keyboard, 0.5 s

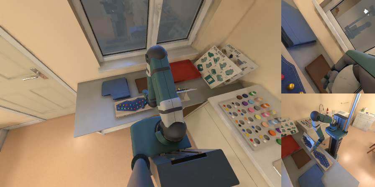R 48 812 455, 8 95 32, -42 -26 87, 0, tips 21 44 80, 18 48 125, 6 43 74. Base. Camera 933, 0 86 51, 100 0 0

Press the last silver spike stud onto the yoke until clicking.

> a11 r8 w8 i1 q4 l3
